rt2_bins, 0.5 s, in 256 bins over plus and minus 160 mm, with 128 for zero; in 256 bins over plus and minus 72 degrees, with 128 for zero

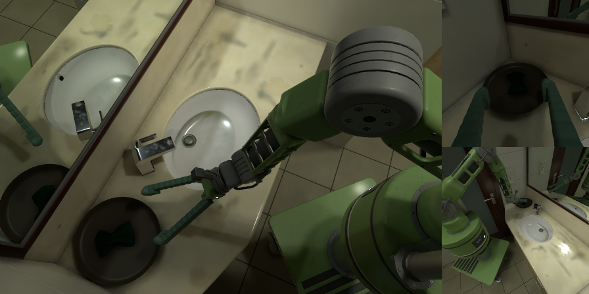R 361 645 951, 4 83 -56, 100 -4 0, 118. Camera 142 559 1824, 36 -17 -92, -37 -93 3

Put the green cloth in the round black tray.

0 126 84 145 127 128 127 0
